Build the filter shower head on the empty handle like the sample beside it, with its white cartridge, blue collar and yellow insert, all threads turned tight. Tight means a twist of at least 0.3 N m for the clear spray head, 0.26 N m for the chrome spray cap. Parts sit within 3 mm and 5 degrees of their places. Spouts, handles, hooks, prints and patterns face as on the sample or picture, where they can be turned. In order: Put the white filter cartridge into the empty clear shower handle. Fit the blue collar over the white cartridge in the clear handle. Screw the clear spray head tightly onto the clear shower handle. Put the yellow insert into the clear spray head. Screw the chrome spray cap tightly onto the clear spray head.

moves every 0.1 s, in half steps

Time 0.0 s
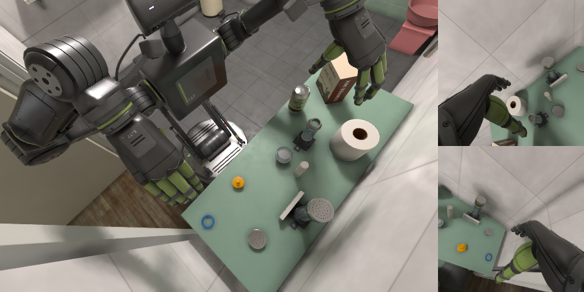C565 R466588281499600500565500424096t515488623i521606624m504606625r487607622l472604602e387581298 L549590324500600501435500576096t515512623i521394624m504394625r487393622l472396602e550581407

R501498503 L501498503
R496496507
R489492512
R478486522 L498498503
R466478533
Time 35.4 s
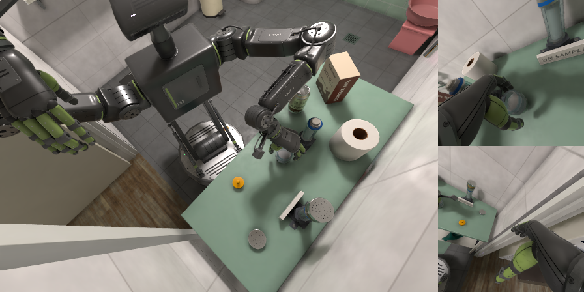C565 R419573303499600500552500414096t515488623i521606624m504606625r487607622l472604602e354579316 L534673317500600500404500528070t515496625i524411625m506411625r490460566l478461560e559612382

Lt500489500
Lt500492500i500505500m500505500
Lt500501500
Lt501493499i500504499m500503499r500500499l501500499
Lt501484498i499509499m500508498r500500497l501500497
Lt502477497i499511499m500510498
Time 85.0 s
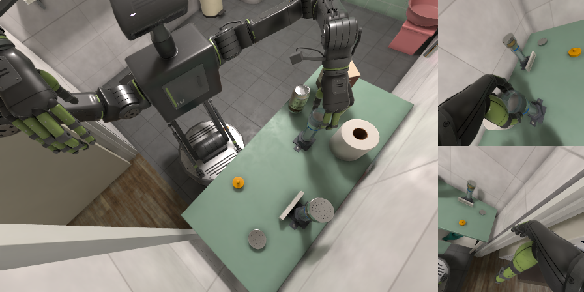C565 R419572303499600500552500414096t515488623i521606624m504606625r487607622l472604602e354579316 L558638333500600500495500600049t520484624i523419625m505420625r490460564l479461558e565611429

L498498499498556499500t496470492r500500497
L497498501500536500500t493470492r500500497l501500498
L496498499t492470492r500500497l500500498
Lt491470492l500500498
Lt490470492i500516498m502513497r500499497l500500498
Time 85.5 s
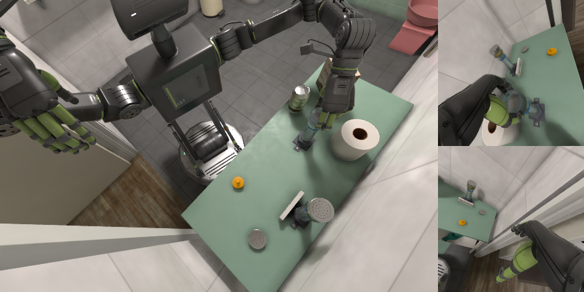C565 R419572303499600500552500414096t515488623i521606624m504606625r487607622l472604602e354579316 L558638333500600500520500598048t522484625i522420625m505422625r490460559l479460554e565612428

Lt495477495i500513499m501510498r500500498
Lt496491499i500505500m501504500r499500500l501500500
Lt500501500i500499500m500499500r500500502l500500501
Lt500503500i500497500m500497500
Lt500504500i500495500m500495500
L500492500t497509500i500492500m500491500r500500502l500500502
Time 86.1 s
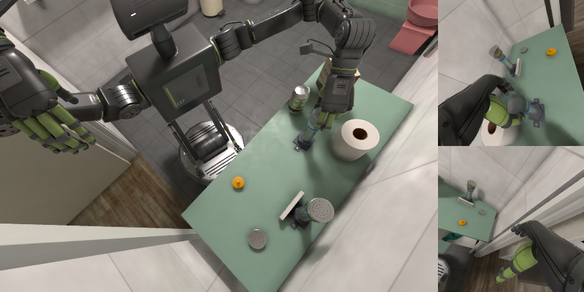C565 R419572303499600500552500414096t515488623i521606624m504606625r487607622l472604602e354579316 L557637333500600500521500598057t522488625i522415625m505417625r491460560l479460554e565612428

L500484500t495508500i501497500m501494500
L500472500t494505500i501499500r500500502e497486498
L500464500t496501500m501500500r500500502l500500502e496480492
L499464502t497499500e496482492
L497470501r500500502l500500502
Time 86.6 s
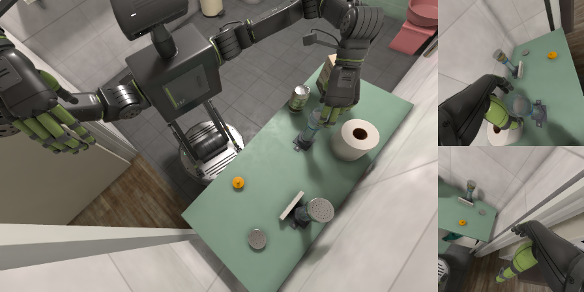C565 R419573303499600500552500414096t515488623i521606624m504606625r487607622l472604602e354579316 L557630333500600500522500598066t516494625i523413625m506413625r491460563l478460557e565609426

L500480500r500500502l500500502
L500486500
Lr500500502l501501502
Ll501501501
hold
hold
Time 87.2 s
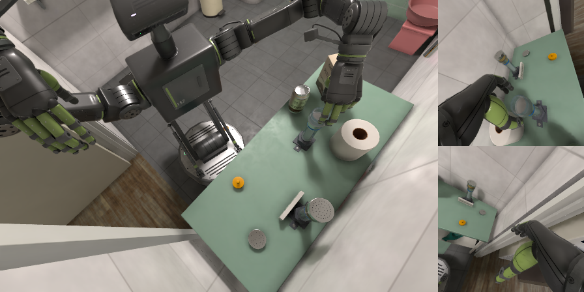C565 R419572303499600500552500414096t515488623i521606624m504606625r487607622l472604602e354579316 L557628333500600500522500598066t515494625i523413625m506413625r491460566l479461560e564608426

L492500494t500491500i500510500m501511500
L479498488t500489500i500512500m501512500
L460498478t500490500i500511500m500512500
L441502465t500490500i500512500m500512500
L424506456t500490500i500511500m500511500e494474462
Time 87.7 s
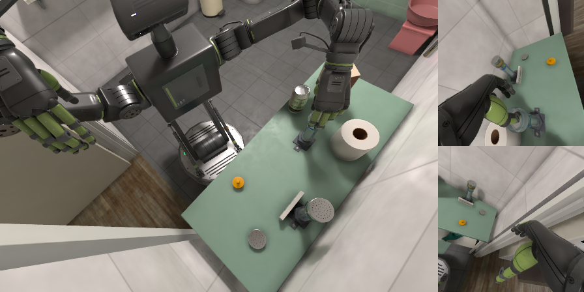C565 R419572303499600500552500414096t515488623i521606624m504606625r487607622l472604602e354579316 L548629327500600500522500598037t515481625i523429626m506429625r491460566l479461560e564606422

L412512448t500490500i500506500m500505500e491470456
L407518448t500500499e490470447
L407524448t501490497i500507498m500506498r499500499l500500499e488474442
L409530449t500497500i500502500m500502500r499500500l500499500e485474437
L409536449t501487497i499506498m500505498r500500499l500500499e481478435
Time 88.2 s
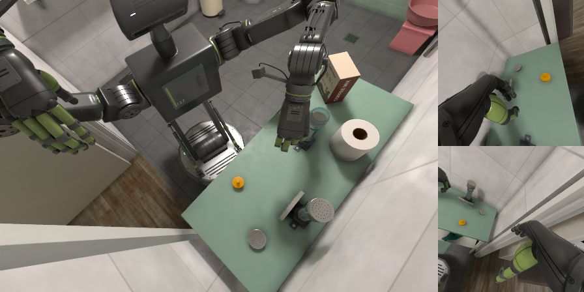C565 R419572303499600500552500414096t515488623i521606624m504606625r487607622l472604602e354579316 L523635313500600500521499598019t516470624i523436625m506436625r490460565l479461559e561598407

L412542451t502476492i498511497m499510496r500500497l500500497e476480431
L414546452t499502501i500498501m500499501r500500501l500501500e474484427
L417550454i501495502l500500501e471486428
L422558455499498502500r500500502e468492426
L429564459e467500427
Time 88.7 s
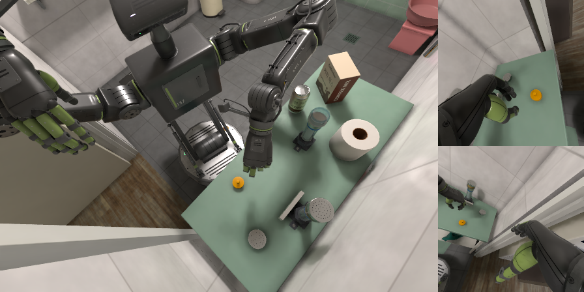C565 R419573303499600500552500414096t515488623i521606624m504606625r487607622l472604602e354579316 L501650300500600501520499598019t515470624i523436626m506436625r490460566l478461559e553594387

L435568464m500499500e467506430
L450566474e473512443
L466560482e481516456
L481546492
L492532497
